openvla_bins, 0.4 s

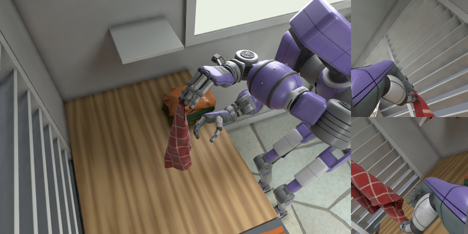R 114 76 1024, -38 85 -37, -92 -31 23, 41, tips 15 19 124, 21 75 126, 4 75 125, -12 75 122. L 26 -48 689, -70 71 3, 29 25 92, 0, tips 15 -40 125, 23 -50 126, 4 -46 125, -12 -47 122. Base. Camera 1823, 0 -62 -78

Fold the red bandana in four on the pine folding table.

129 129 126 123 143 146 110 128 128 128 128 128 128 128 128 128 128 128 128 118 123 131 127 109 105 0 128 128 128 128 128 128 128 128 128 128 128 128 128 128 128
